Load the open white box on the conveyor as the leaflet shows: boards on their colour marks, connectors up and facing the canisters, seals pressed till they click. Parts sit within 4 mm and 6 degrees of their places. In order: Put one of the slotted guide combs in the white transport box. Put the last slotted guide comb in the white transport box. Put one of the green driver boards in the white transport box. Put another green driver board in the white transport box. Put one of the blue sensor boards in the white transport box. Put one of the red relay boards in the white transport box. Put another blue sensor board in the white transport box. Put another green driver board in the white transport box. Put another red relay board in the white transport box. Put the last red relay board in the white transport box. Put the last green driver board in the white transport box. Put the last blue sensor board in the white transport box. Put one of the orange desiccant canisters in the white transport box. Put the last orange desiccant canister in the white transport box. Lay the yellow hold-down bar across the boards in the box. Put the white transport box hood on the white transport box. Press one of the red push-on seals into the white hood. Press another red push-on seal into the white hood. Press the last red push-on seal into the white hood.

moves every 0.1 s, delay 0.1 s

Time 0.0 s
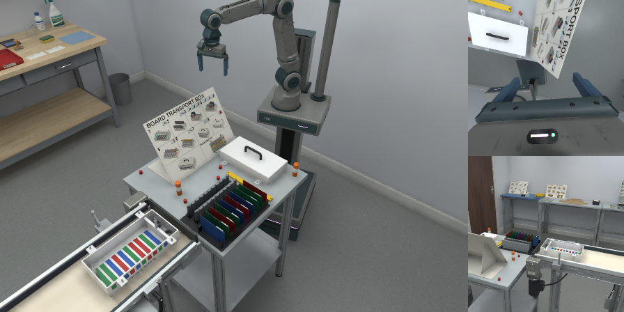C540 R478678605500600501408500540110e554620651

hold
B500500502
B500500509
B499500519
B499500529
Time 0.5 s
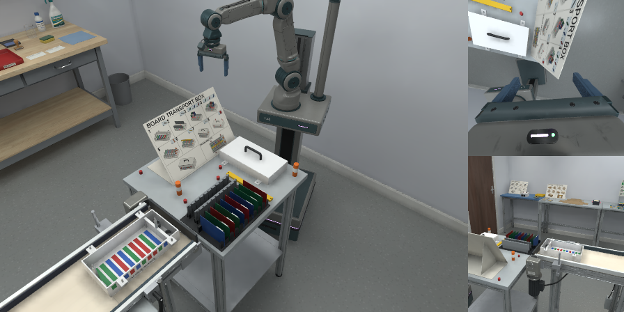C540 R479678604500600500408500538110e554620650

R501500500 B498500537
R501500499 B498500545
B498500553
B498500559
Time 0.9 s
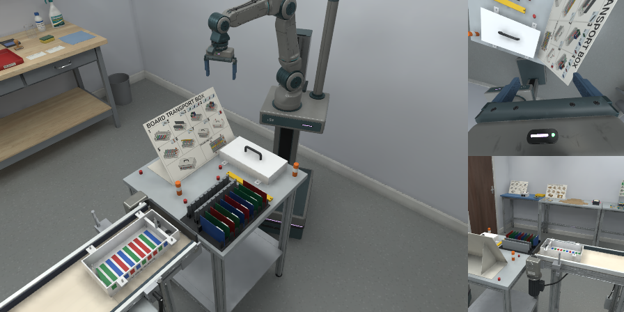C540 R489678593500600500404500527110e557620649

B497500565
B497500570
B497500575
B496500578
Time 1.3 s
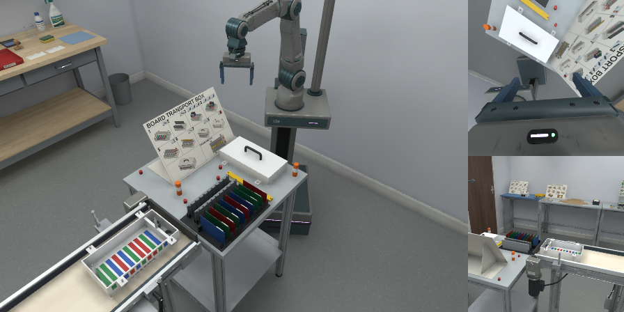C540 R507678578500600501400500507110e562620646

R500500499 B496500580
B496500582
B497500583
R501500500 B497500582
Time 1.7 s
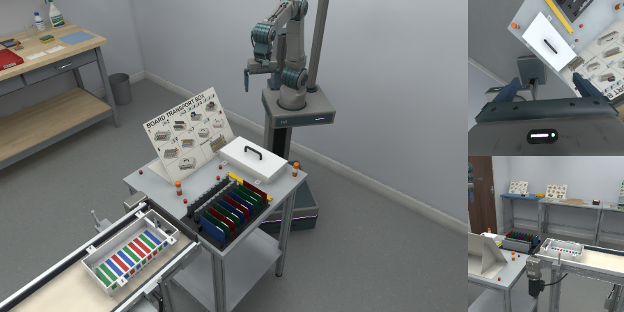C540 R536678563500600501402500480110e571620644

B497500580
B496500577
B496500573
R499500500 B497500569
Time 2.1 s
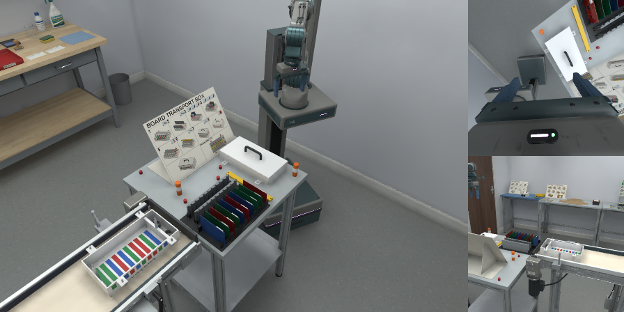C540 R563678558500600501409500458110e579620644

R499500500 B498500563
B498500556
B498500548
B498500541
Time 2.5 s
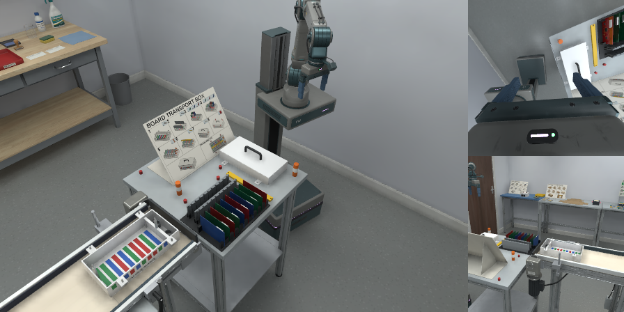C540 R584678558500600500418500443110e584620646

R499500500 B498500532
B499500523
B499500514
R499500499
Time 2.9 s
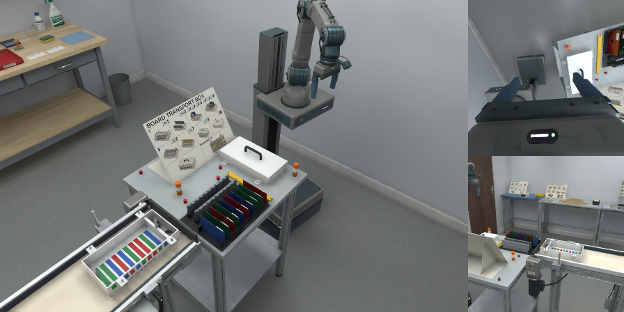C540 R592678559500600500422500437110e586620647

R499500500 B503500500
B508500498
B514500496
B519500495
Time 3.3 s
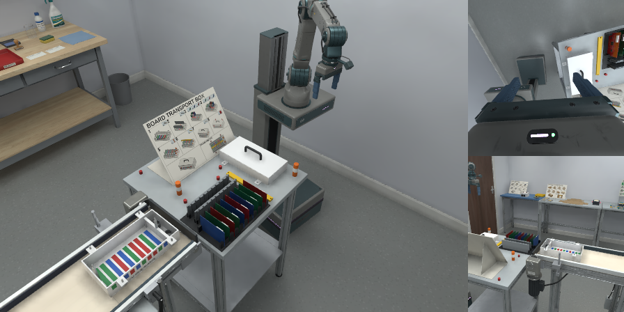C540 R594678557500600500423500437110e588620646

B525500493
B530500492
B535500491
B540499490
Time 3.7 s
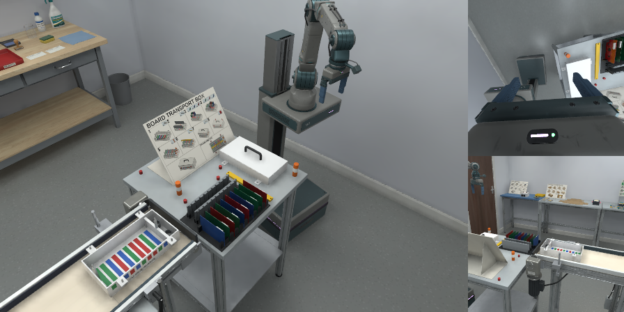C540 R600678546500600500421500438110e596620634

B545499489
B549499490
B553500491
B557499490
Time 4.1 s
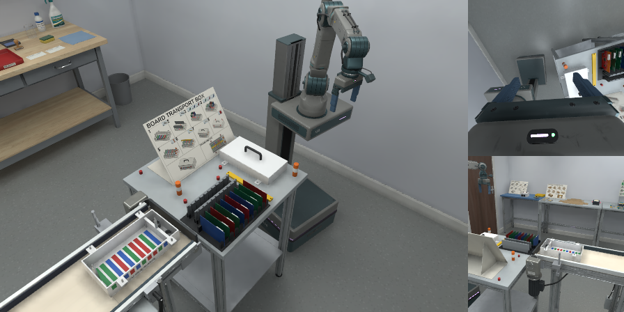C540 R608678532500600500420500441110e604620622

B560499488
B563499487
B566499488
B568499486
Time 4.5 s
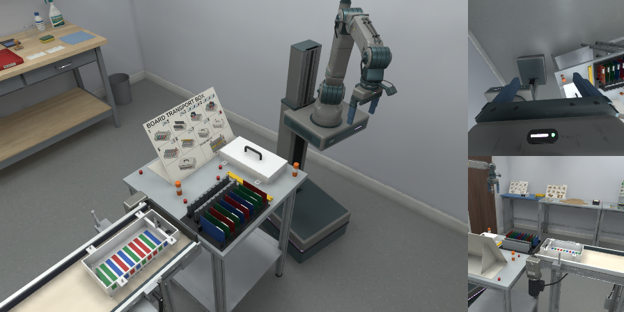C540 R620678507500600500417500444110e622620595

B570499486
B572499485
B573499485
B574499485
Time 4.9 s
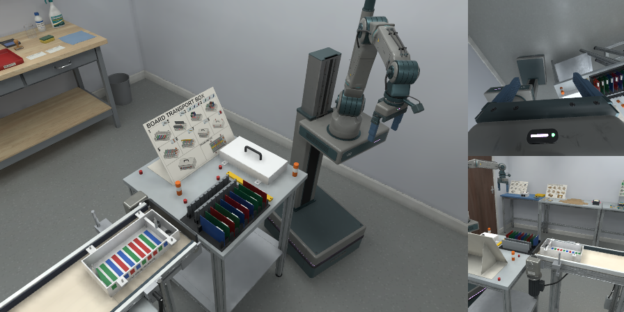C540 R630678484500600500415500447110e634620575

B574499486
B573499485
B572499485
B572499485
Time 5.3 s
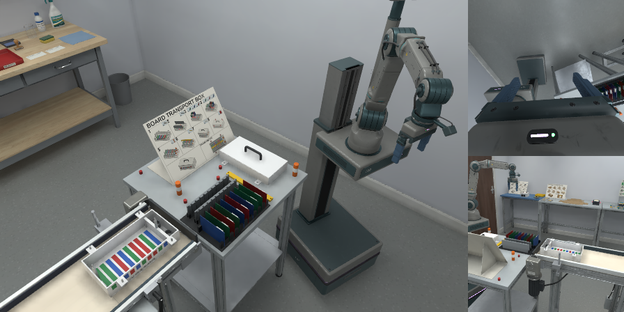C540 R643678453500600500412500452110e653620540

B571499486
B568499486
B565499487
B563499488
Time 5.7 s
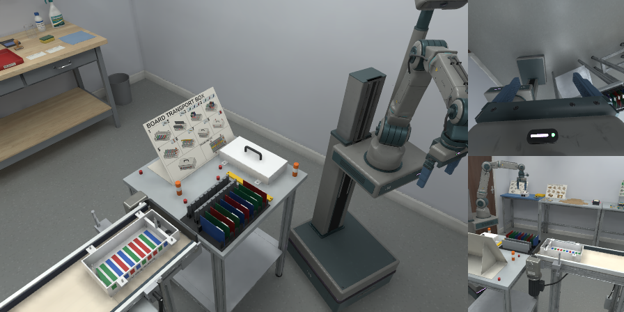C540 R651678430500600501411500455110e663620520

B560499488
B556499489
B553499490
B549499491
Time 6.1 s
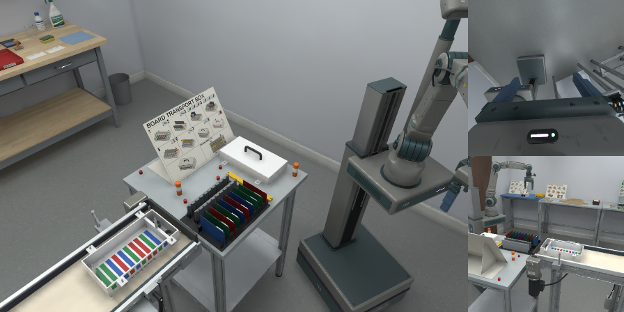C540 R658678405500600501409500459110e675620491

B544499492
B539500493
B534500494
B529500494
